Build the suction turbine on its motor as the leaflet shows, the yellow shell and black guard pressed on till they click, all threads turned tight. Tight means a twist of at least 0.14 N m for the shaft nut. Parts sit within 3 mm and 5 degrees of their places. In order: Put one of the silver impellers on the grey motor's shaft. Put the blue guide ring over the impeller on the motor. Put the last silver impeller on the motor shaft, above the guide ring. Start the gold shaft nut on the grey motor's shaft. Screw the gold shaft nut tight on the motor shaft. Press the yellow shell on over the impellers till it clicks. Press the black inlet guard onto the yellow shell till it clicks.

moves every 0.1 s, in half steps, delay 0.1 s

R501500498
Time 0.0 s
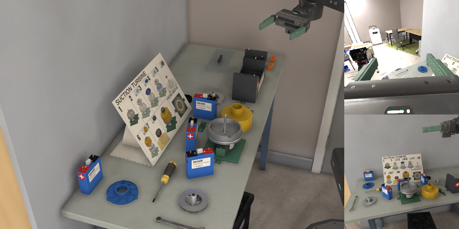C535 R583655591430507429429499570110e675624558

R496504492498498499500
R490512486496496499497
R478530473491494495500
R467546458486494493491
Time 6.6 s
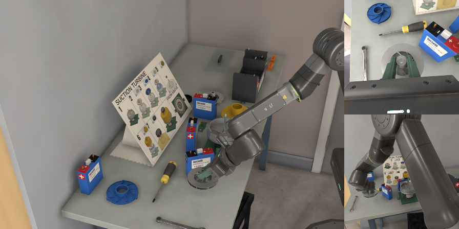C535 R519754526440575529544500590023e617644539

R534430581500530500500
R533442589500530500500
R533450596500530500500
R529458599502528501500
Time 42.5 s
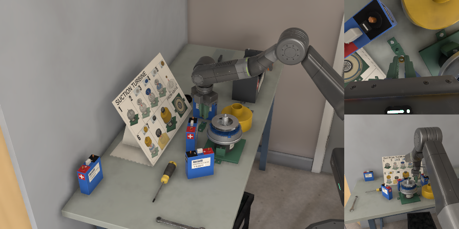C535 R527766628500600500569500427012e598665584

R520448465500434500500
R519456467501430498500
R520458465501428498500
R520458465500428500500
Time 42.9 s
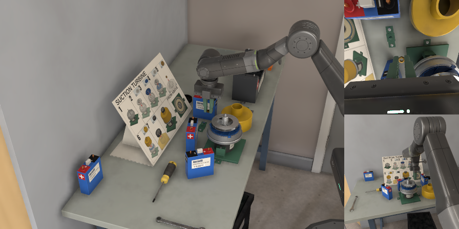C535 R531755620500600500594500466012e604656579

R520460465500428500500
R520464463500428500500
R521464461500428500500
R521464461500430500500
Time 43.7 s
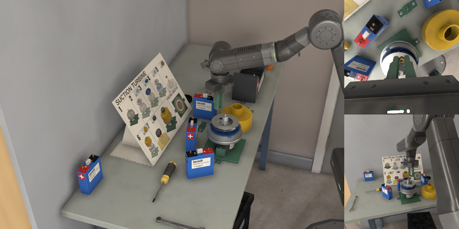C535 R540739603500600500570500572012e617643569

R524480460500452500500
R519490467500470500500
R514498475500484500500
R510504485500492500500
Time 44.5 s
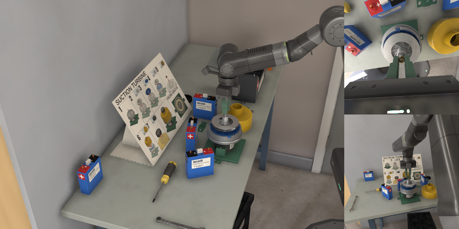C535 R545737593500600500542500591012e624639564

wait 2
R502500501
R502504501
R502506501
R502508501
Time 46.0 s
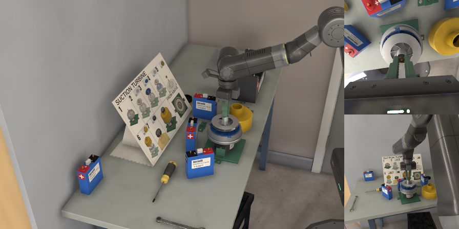C535 R545740593500600500542500591012e623639564

hold
R502498501500504500500
R502498501500532500500
R502498501500566500500
R502498501500590500500
R502498501502600501500
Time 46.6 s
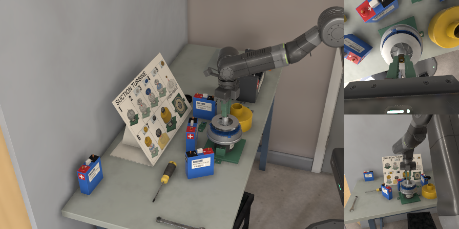C535 R545740593500600500556500583012e623639564

R502498501502604501500
R504498501500606500500
R504498501500606500500
R504498501500606500500
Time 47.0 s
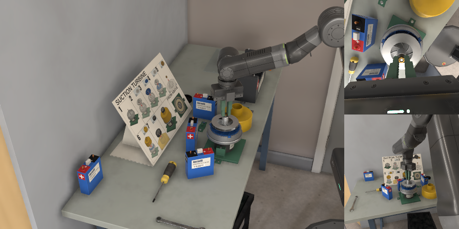C535 R545740593500600500599500513012e623639564

R504498501500606500500
R504498501500606500500
R506498500500606500500
R506498500500606500500
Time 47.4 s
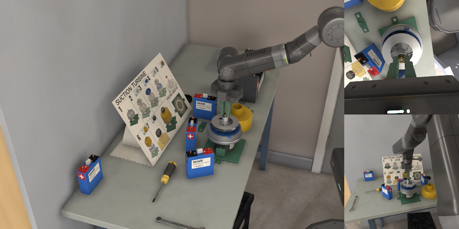C535 R545740593500600500584500446012e623639564

R506498500500606500500
R506498500500608500500
R507498498501608498500
R507498498501606498500
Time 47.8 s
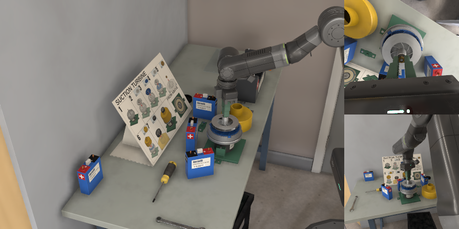C535 R545740593499600500511500401012e623639564

R505498498498606499500
R505498498498606499500
R505498498498606499500
R505498498498606499500
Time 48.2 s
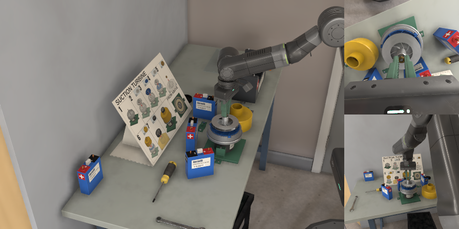C535 R545740593500600500436500423012e623639564

R505498498500606500500
R503498497500606500500
R503496497498606499500
R503496497498606499500
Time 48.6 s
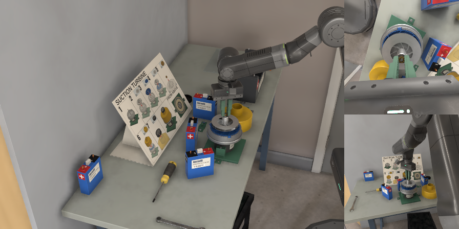C535 R545740593500600501402500482012e623639564

R503496497500606500500
R501496496500606500500
R501496496499606502500
R501496498499604502500
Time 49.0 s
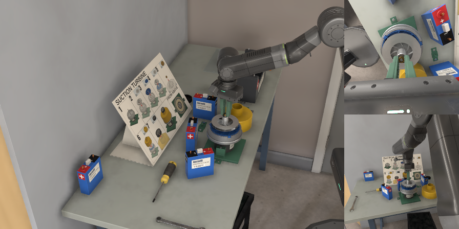C535 R545740593501600500424500565012e623639564

R501496498500596500500
R501496498500580500510
R501496498499548502509
hold
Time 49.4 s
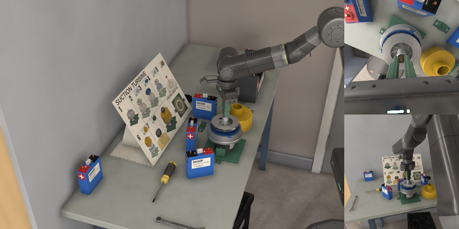C535 R545740593501600500484500599012e623639564

hold
R501496498500500500500
hold
hold
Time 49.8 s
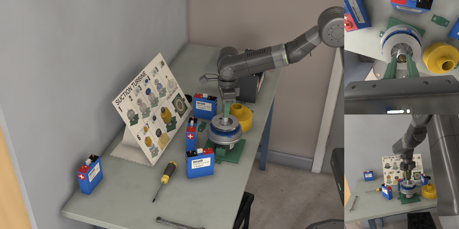C535 R545740593500600500492500600021e623639564

hold
R502498501500466500500
R504498501500432500500
R504498500500412500500
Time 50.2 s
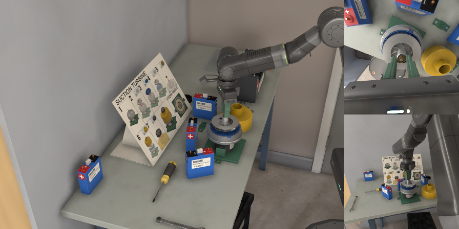C535 R545740593500600500475500597021e623639564

R503498499500402500500
R503498499500398500500
R503498499500398500500
R503498499500396500500
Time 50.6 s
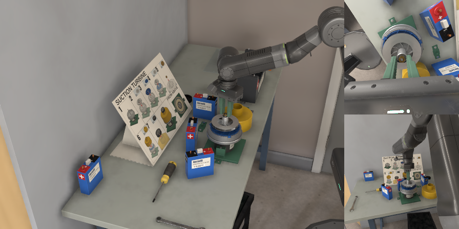C535 R546740593500600500417500556021e623639564

R502498501500396500500
R502498501500396500500
R502498501500398500500
R503498499500398500500
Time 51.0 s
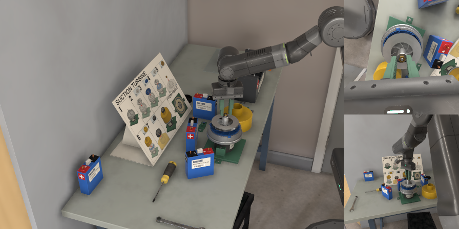C535 R546739593500600500402500482021e623639564

R503498499500396500500
R503498499500396500500
R503500499500396500500
R502500501500396500500
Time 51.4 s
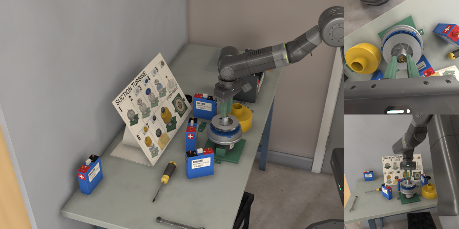C535 R546739593500600500442500418021e623639564

R500498500500398500500
R501498498500398500500
R503498499500396500500
R503498499500396500500
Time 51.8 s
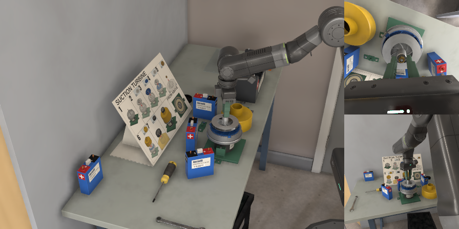C535 R546740593500600500516500401021e623639564

R502498501500396500500
R503500499500396500500
R503500499502398501500
R503498499502398501500
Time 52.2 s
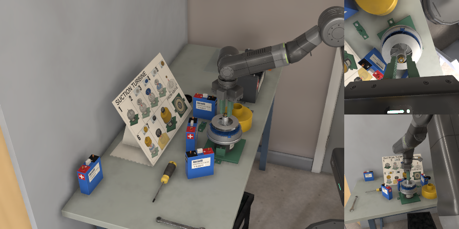C535 R546740593500600500581500441021e623639564

R502498501500396500500
R500498500500396500500
R500500500500398500500
R503500499500406500500
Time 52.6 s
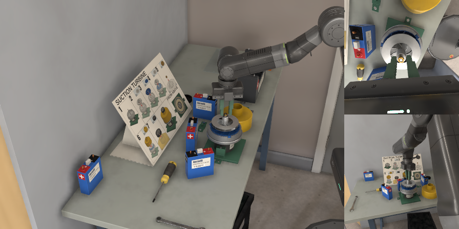C535 R545740593500600500599500514021e623639564

R503502499500422500500
R503500499500454500500
R503498499500484500500
hold
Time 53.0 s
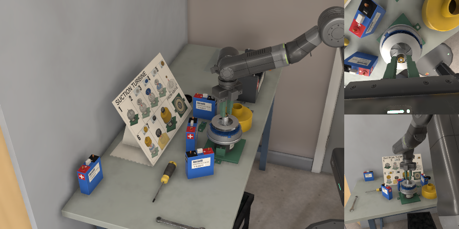C535 R546740593500600500582500557021e623639564

R502498501500500500489
hold
hold
hold
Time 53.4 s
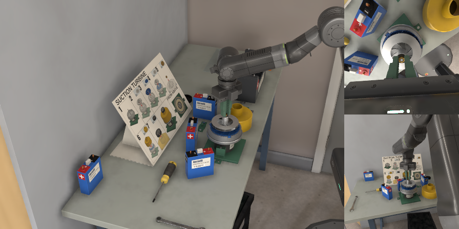C535 R545740593500600500582500557012e623639564

R504500500500506500497
R504500500500534500497
R504500500500564500497
R504500500500586500500
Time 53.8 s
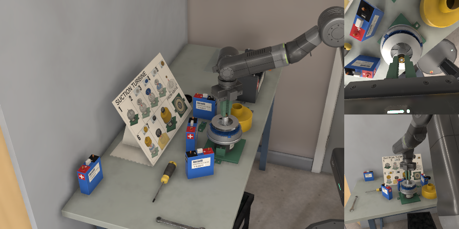C535 R545740593500600500590500543012e623639564

R504500501500600500500
R504500501500604500500
R504500501501604498500
R504498500501606498500
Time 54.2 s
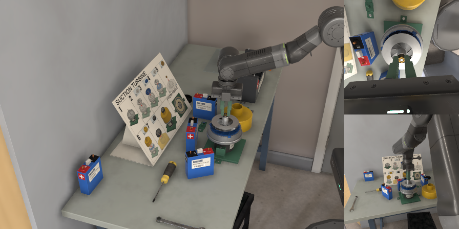C535 R545740593499600500596500473012e623639564

R504498500500606500500
R504498500500606500500
R504498500500604500500
R506498500500604500500
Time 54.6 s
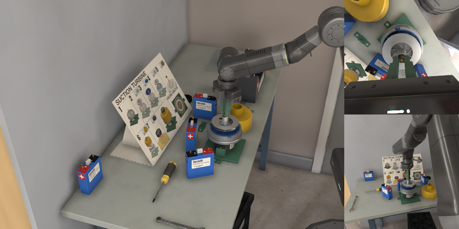C535 R545740593500600500549500413012e623639564

R506498500500606500500
R506498500499606497500
R504498500499604497500
R504498500500604500500
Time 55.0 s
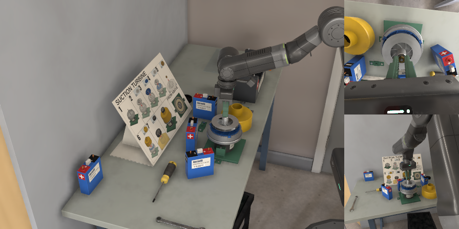C535 R545740593500600500474500403012e623639564

R504498500500606500500
R504498500500606500500
R504498500498604499500
R504498500498604499500
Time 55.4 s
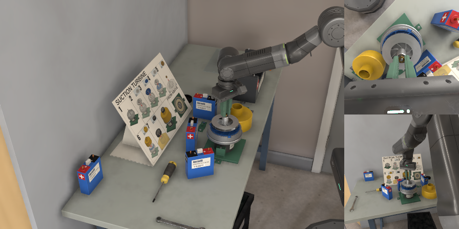C535 R545740593500600500414500449012e623639564

R504498500500606500500
R504498500500606500500
R504498500500604500500
R504498500500604500500
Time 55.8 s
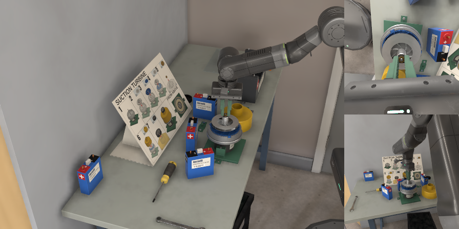C535 R545740593500600500401500514012e623639564

R504498500500606500500
R504498500498606499500
R504498500500604500500
R504498500500594500500
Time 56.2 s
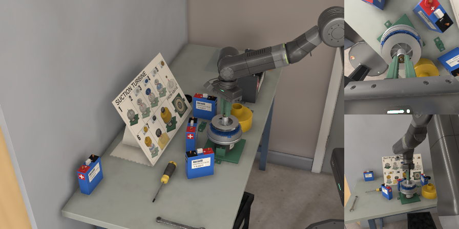C535 R545740593500600500447500585012e623639564

R504498500500580500509
R504498500501548498500
R504498500501518498500
hold
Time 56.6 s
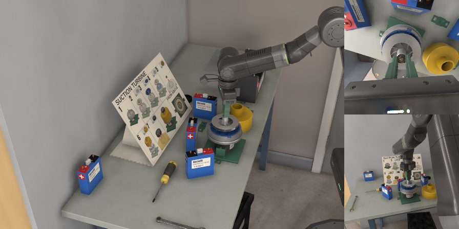C535 R546740593500600500491500600021e623639564

hold
hold
R500498500500468500500
R500498500500434500500
R501498498500412500500
